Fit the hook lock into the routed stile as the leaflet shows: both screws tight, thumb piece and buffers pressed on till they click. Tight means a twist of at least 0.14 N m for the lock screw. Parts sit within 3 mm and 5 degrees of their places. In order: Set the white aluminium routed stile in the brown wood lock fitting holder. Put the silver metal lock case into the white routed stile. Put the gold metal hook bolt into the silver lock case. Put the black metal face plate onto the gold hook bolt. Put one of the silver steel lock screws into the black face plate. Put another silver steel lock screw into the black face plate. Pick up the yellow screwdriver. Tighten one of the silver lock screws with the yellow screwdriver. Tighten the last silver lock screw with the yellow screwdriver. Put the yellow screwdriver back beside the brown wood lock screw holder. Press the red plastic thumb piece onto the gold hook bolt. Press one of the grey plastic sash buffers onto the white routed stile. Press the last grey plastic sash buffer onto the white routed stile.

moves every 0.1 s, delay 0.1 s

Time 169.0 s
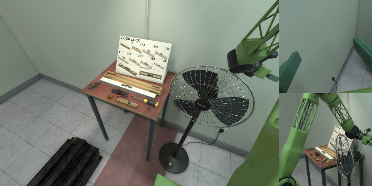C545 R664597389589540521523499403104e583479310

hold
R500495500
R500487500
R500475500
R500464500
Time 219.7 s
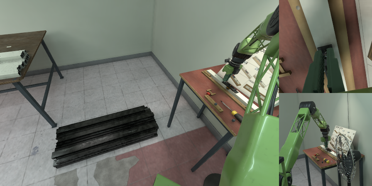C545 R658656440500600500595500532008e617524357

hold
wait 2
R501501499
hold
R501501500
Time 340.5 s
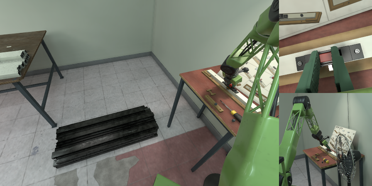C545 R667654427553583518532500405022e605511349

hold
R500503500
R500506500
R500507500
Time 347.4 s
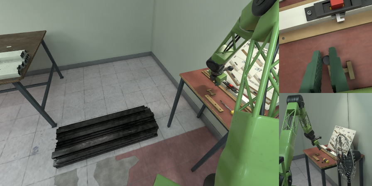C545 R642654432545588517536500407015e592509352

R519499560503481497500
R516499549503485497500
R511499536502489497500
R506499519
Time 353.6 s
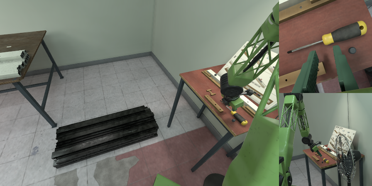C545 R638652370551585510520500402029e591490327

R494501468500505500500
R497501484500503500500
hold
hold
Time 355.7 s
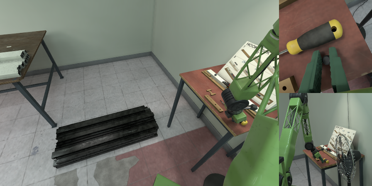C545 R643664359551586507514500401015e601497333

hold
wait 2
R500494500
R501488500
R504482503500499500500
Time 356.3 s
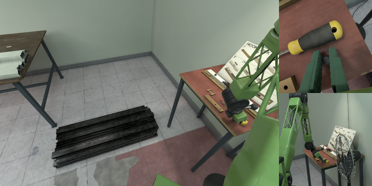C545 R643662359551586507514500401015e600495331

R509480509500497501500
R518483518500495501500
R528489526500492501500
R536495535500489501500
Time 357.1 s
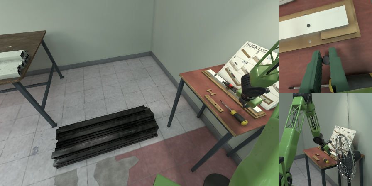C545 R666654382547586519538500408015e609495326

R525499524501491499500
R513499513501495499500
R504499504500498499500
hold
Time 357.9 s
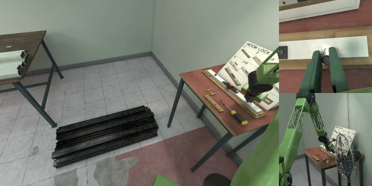C545 R676654391545586525548500412015e616499328

R510505505
R504504502
R500503500
R500504500
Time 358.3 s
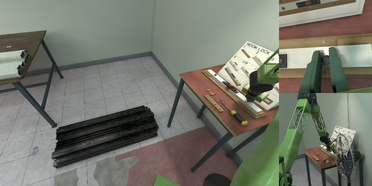C545 R679656393545586525548500412015e619501329

R500503500
R500503500
hold
hold
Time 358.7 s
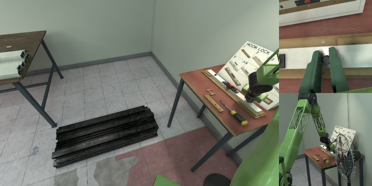C545 R679657393545586525548500412015e619502330

hold
R500503500
R500506500
R500507500
R500508500
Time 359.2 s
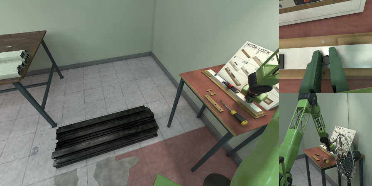C545 R679658393545586525548500412015e619502331

R500509500
R500508500
R500504500
R500501500
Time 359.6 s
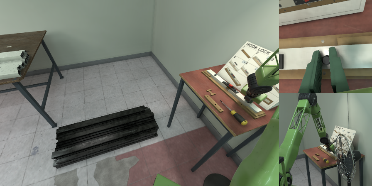C545 R679658393546585525548500412015e619503331

R500498500
R500497500
R500497500
R500498500
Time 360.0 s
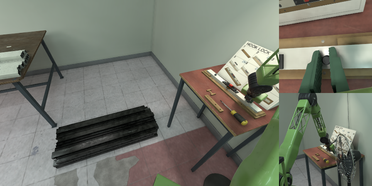C545 R679658393545586525548500412015e619502331

hold
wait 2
R500500500
R500501500500500500510
R500501500500500500509
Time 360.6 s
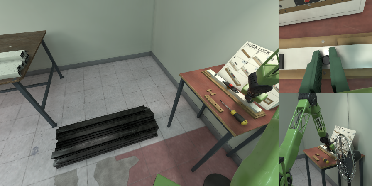C545 R679658393545586525548500412015e619502331

hold
hold
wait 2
R500496500
R499490500
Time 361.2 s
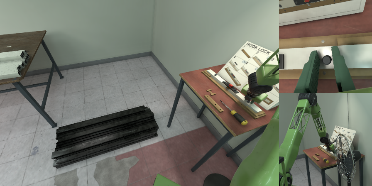C545 R679658393545586525548500412024e619502330

R497482501
R494475504500500499536
R488467508
R482462512500500499500
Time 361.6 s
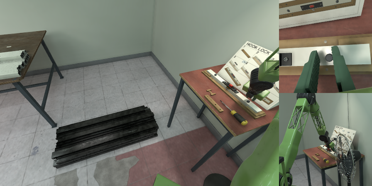C545 R677649394546585525548499412031e613496326

R477459515
R475459516
R477464514500500501500
R482472511500500502500
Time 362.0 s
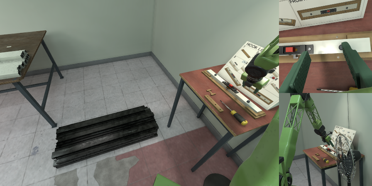C545 R669633399547585525548499412060e604490321

R490484507
R496494503
hold
hold
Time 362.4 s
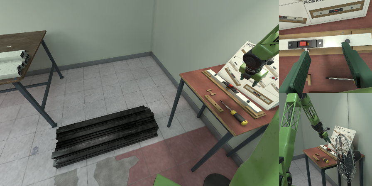C545 R663625403545586525548500412060e598486317

hold
hold
hold
hold
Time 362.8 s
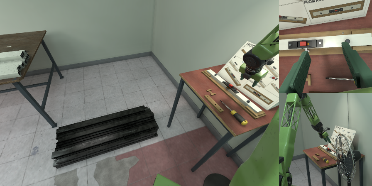C545 R664625403545586525548500412060e598486317

hold
hold
hold
hold
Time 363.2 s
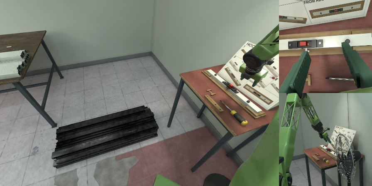C545 R664625403545586525548500412060e598486317

done
